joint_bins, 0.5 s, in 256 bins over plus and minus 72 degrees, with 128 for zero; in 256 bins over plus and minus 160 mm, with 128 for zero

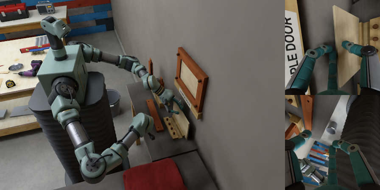R joints 50 65 -57 118 129 -81 -121, 382 -202 969, -7 64 -76, -99 -11 0, 37, tips 0 -62 147, 7 4 147, -8 4 147. L joints 66 7 -77 88 46 -79 127, 640 -113 974, 71 -33 -62, -70 -49 -53, 18, tips 0 34 147, 8 -4 147, -7 -4 147. Torso joints 416. Base. Camera 366 -965 1841, 5 76 -65, 99 -11 -5

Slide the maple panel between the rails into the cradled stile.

128 128 128 128 128 128 128 65 128 128 128 128 128 128 128 128 128 133 129 126 111 156 149 97 32 128 128 128 128 128 128 128 128 128 128 128 128 128
